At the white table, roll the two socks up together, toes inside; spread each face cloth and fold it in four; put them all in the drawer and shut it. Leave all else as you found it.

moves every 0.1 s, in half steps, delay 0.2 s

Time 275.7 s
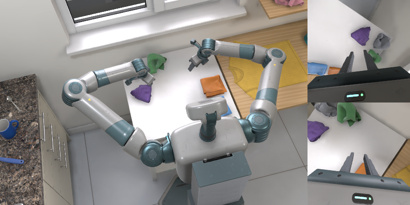C558 R522909561473593524577506564040e624855525 L459891527508594534426483565040e387805456

R396520534506514499500
R400530533504518501500
R402538535503518503500
R406544534503518503500
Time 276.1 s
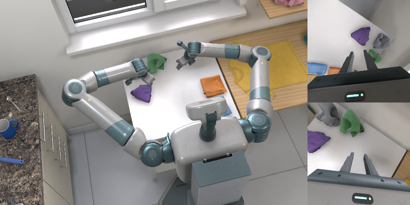C558 R505911567475592532579500562040e607856530 L459891527508594534426483565040e387805456

R410548535503516503500
R421544531502514500500
R435540526502512500500
R454528520502510500500
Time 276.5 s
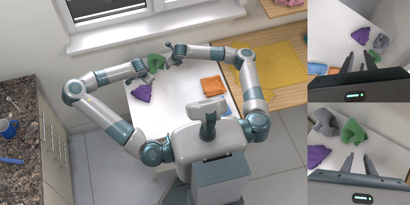C558 R489918573478591535584500554040e590860531 L459891527508594534426483565040e387805456

R473518512
R486508507502504502500
hold
hold
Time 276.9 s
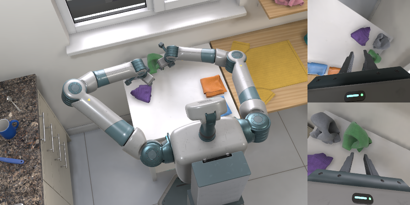C558 R482923576480591536587499549040e578863531 L459891527508594534426483565040e387805456

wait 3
R504498499
R506496499
hold
hold
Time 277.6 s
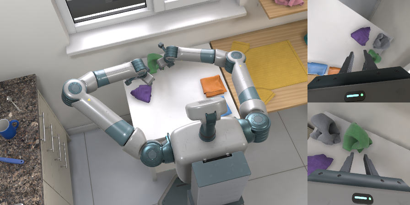C558 R481924577479591537587500549040e578864531 L459891527508594534426483565040e387805456

R502498498
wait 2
R502500498502500500500
R502500500503500503500
R502504502509498506500
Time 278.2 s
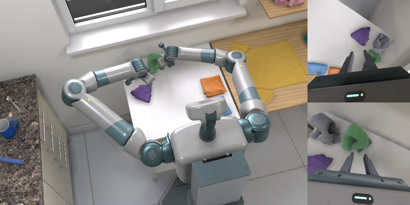C558 R481924577479591537587500549040e578864531 L459891527508594534426483565040e387805456

R501508504514498509500
R499514506520498511500
R500518510524498514500
R497520514527498516500
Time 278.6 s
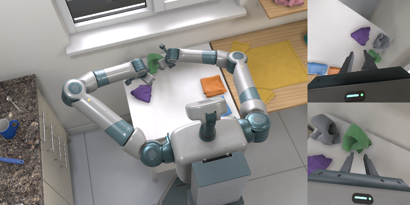C558 R481925577476588541587500550040e580865530 L459891527508594534426483565040e387805456

R495522515529496517500
R494524517529496517500e525544489
R492524519527496516500e523546487
R489528520522498513500e511538488
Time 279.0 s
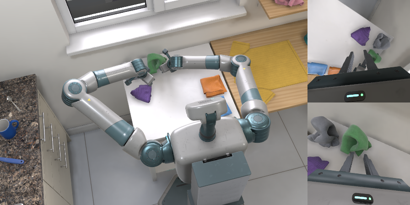C558 R480928580469579553586500551040e585871529 L459891527508594534426483565040e387805456

R486532524
R486528526
R487524522
R490518516
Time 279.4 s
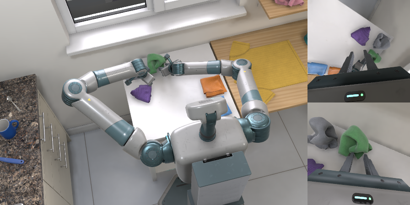C558 R478933584463570561586500552040e587877528 L459891527508594534426483565040e387805456

R493510511
hold
hold
hold
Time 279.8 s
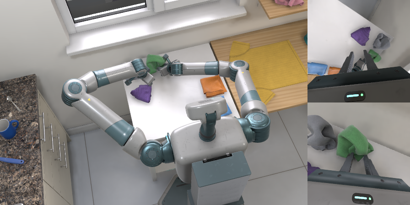C558 R477936586463570561586500552040e584879527 L459891527508594534426483565040e387805456

hold
R502500500502500500494
hold
R502500500500500500494
hold
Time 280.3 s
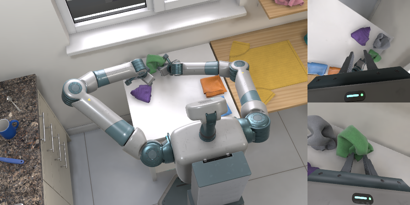C558 R477936586463570561585500552034e584879527 L459891527508594534426483565040e387805456

R502500500500500500494
hold
R502500500500500500494
hold
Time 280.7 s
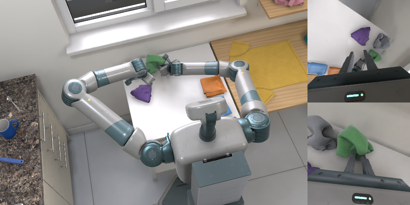C558 R476936586463570561585500552024e584879527 L459891527508594534426483565040e387805456

R504500501500500500494
hold
R502500500502500500496
hold
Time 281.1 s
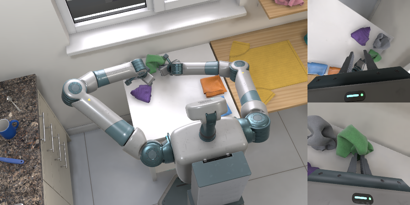C558 R476936587462570561585500552013e584879527 L459891527508594534426483565040e387805456

R502500500500500500497
hold
hold
hold
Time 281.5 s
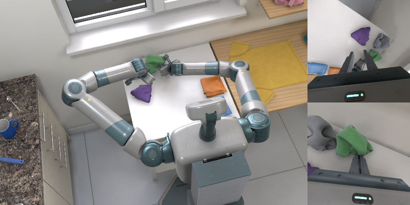C558 R477936587462569561585500552006e585879527 L459891527508594534426483565040e387805456

R502500498500500500497
R502500498500500500504
R500500498500500500504
hold
hold
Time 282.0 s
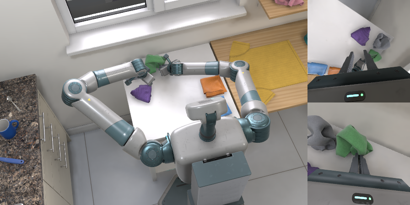C558 R477936587462569561585500552005e585879527 L459891527508594534426483565040e387805456

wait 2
R505498495 L502498498500500500505
R509492488498500500500
R519482478497500497500
R528470465493500496500 L502498498
R537452455491502494500
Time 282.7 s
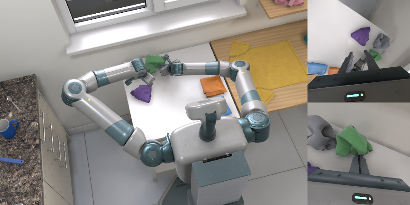C558 R477936586463570561585500552005e585879527 L459891527508594534426483565045e387805456

R543438446487502493500
R545426445485506493500e526444514 L502498498502500498500
R544418449484508490500 L503498497505500497500
R544414452482512490500 L503496497505500495500
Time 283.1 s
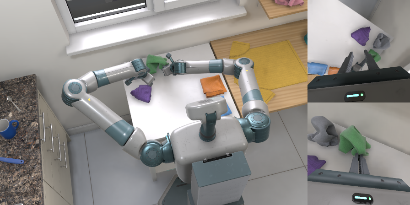C558 R483929579465574558586500551005e590875528 L459891527508594534426483565045e387805456

R539410454482512490500 L501496494505500495500
R538406457482512490500 L501496494505500495500
R537404461481512492500 L502496492507500497500
R537404465481514492500 L504496493507500497500
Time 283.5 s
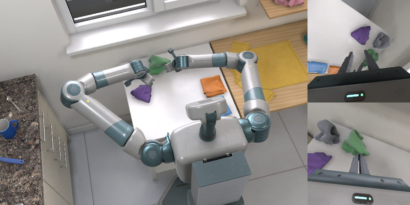C558 R489915571472580553589500546005e593865530 L459891527510593536425483564045e386806454

R536402467481514492500 L506496493507502495500
R533404471480520496500e488432506 L507496495509502490500
R532406475478524499500 L507496495510502484500
R530408476476530505500 L509496498513500478500
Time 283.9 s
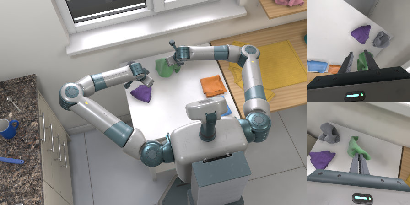C558 R495900566479586546592501540005e593855532 L459890526512591540425482564045e384807452

R529408480478534507500 L513496497514500476500
R529408482478536507500 L517496498514502474500
R529410482477536509500 L519496498514502474500
R526412483477534509500e503444497 L518498500514502474500
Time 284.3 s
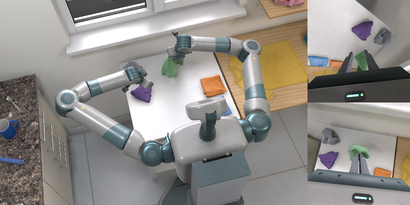C558 R500885562484591538597507524005e593845532 L460890526523586546424487563045e379812447

R526416483477534509500e508430494 L520498501514502474500
R528416486479536510500e510428492 L520498501514502473500
R527420488477536509500e510428490 L521496499514502473500
R527422490477536509500e511432488 L523496499514502473500
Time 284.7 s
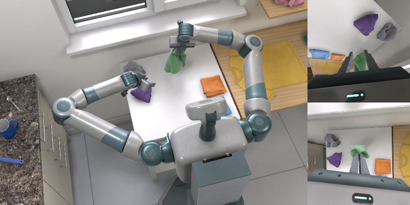C558 R504872560486595529599514503005e593836532 L463890526535578551423493563045e374820441

R526426492477536509500e509436488 L523496499516500475500
R526430492480536508500e511442486 L524498503519500478500
R526434492480536508500e512440484 L524498503521498478500
R526438492480536506500e507448485 L528498504523498481500
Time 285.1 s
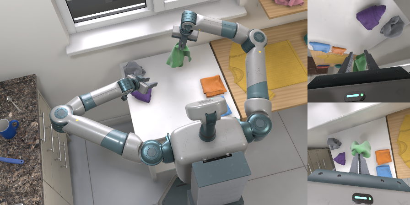C558 R508859558486597520597518481005e595824530 L466890526546568557423499563045e370827436

R526440494480538506500e505456487 L530498503525496481500
R528444496480538506500e507458485 L534498504525496481500
R527448498482536506500e510454484 L534498504525496481500
R525456497484532507500e511462486 L532498505522498483500
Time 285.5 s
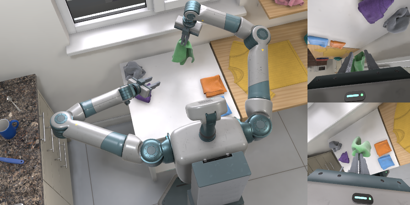C558 R512849557485598512590518460004e597815527 L470890527552555566422500562045e368837434

R521462499487528505500 L528496504520498484500
R515472497489520504500 L522498503515500489500
R511482498493514503500 L514498501510500492500
L508498500
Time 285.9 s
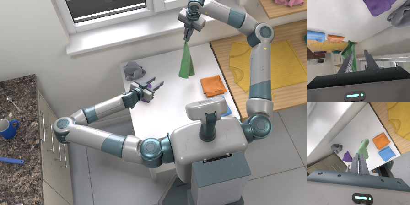C558 R515843557484599505580516443004e599809525 L475890528556541572421500561045e367849433

hold
hold
hold
hold
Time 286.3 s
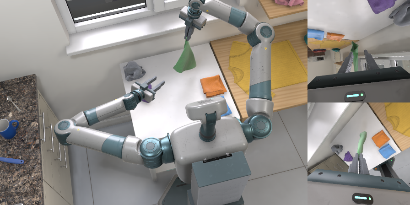C558 R516841557483598504578516439004e600808524 L476890528557538573421500561045e367853433

R502498498
hold
hold
hold
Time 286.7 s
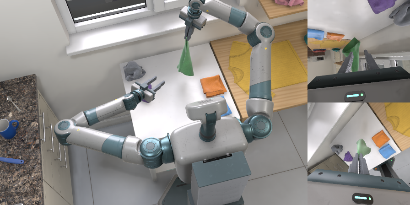C558 R516841557483598504578516439004e600808524 L476890528557537573421500561045e367854433

hold
hold
hold
hold
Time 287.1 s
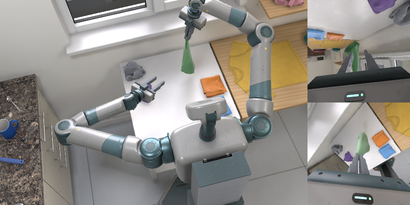C558 R516841557483598504578516439004e600808524 L476890528557538573421500561045e367854433

hold
hold
hold
hold
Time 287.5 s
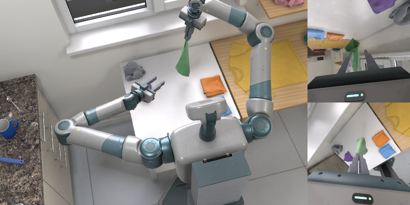C558 R516841557483598504578516439004e600808524 L476890528557538573421500561045e367854433

hold
hold
hold
hold
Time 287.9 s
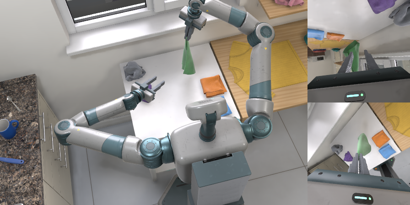C558 R516841557483598504578516439004e600808524 L476890528557538573421500561045e367854433

hold
hold
hold
hold
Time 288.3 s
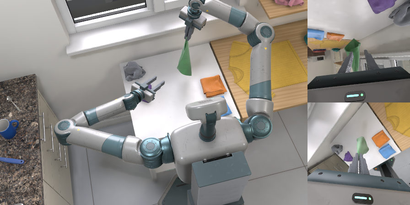C558 R516841557483598504578516439004e600808524 L476890528557538573421500561045e367854433

hold
hold
hold
hold
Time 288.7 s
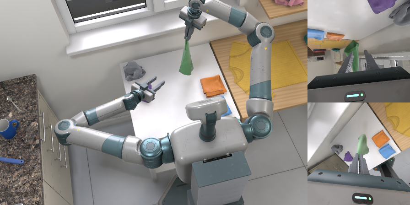C558 R516841557483598504578516439004e600808524 L476890528557538573421500561045e367854433

hold
hold
hold
hold
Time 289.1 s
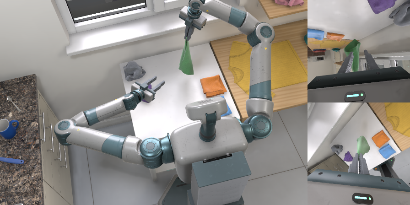C558 R516841557483598504578516439004e600808524 L476890528557538573421500561045e367854433

hold
hold
hold
hold
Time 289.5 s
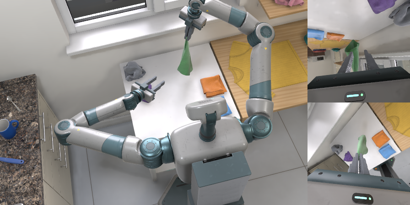C558 R516841557483598504578516439004e600808524 L476890528557538573421500561045e367854433

hold
hold
hold
hold
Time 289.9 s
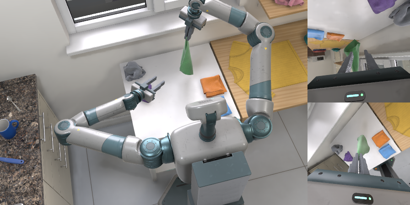C558 R516841557483598504578516439004e600808524 L476890528557538573421500561045e367854433

hold
hold
hold
hold
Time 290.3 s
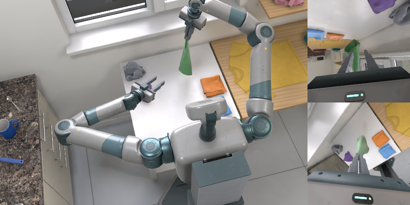C558 R516841557483598504578516439004e600808524 L476890528557538573421500561045e367854433

hold
hold
hold
hold
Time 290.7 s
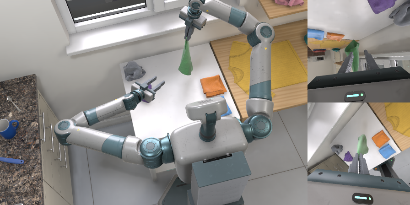C558 R516841557483598504578516439004e600808524 L476890528557538573421500561045e367854433

hold
hold
hold
hold
